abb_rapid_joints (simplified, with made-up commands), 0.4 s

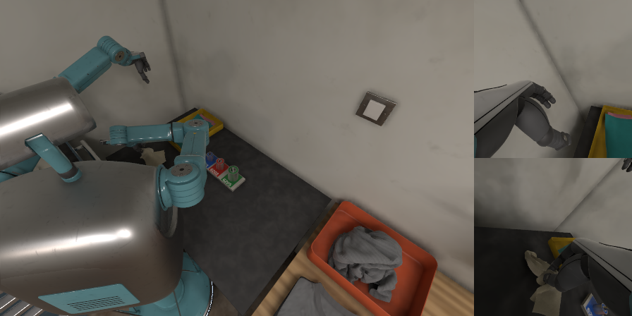R joints 80 11 -86 106 37 -104 105, 472 3 139, 2 4 -100, 96 -29 0, 0, tips 16 39 123, 16 55 124, 7 45 63. L joints 112 -11 -82 33 67 -65 54, 689 -69 393, 16 -23 -96, -99 -5 -15, 67, tips 15 -6 124, 22 -88 125, 4 -88 125. Torso joints 306. Base. Camera -279 -326 903, 64 -10 -76, -15 -99 1
T_ROB_R: MoveAbsJ [80.3,10.9,-86.5,105.6,37.4,-103.9,105.2], v10, fine, tool0;
T_ROB_R: g_MoveTo 0.0;
T_ROB_R: Set_thumb [16.3,39.2,123.2];
T_ROB_R: Set_index [16.4,55.1,124.2];
T_ROB_R: Set_middle [6.6,44.8,63.0];
T_ROB_L: MoveAbsJ [112.4,-10.9,-81.6,32.8,67.0,-65.3,54.4], v10, fine, tool0;
T_ROB_L: g_MoveTo 67.1;
T_ROB_L: Set_thumb [14.7,-5.6,124.0];
T_ROB_L: Set_index [21.5,-87.7,125.1];
T_ROB_L: Set_middle [4.1,-87.7,125.3];
Set_torso [305.6];
Set_base [0.0,0.0,0.0];

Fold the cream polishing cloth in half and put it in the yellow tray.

T_ROB_R: MoveAbsJ [77.5,7.5,-88.4,103.0,35.1,-104.8,108.2], v80, fine, tool0;
T_ROB_R: Set_thumb [16.0,45.7,121.0];
T_ROB_R: Set_index [17.3,49.0,122.1];
T_ROB_R: Set_middle [6.6,44.6,63.0];
T_ROB_L: Set_thumb [14.8,-5.7,124.1];
T_ROB_L: Set_index [21.6,-87.5,125.1];
T_ROB_L: Set_middle [4.1,-87.5,125.2];
Set_base [-0.1,-0.1,0.0];
